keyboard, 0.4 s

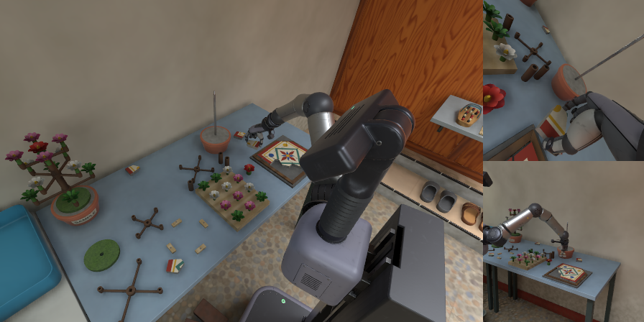R 96 768 926, 0 100 0, -91 0 42, 35, tips 12 7 105, 13 72 106, 5 36 55, -8 34 50. Base. Camera 867, 3 69 72, 100 -5 0

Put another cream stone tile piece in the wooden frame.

> d100 s34 e7 x15 middle 0 1 -2
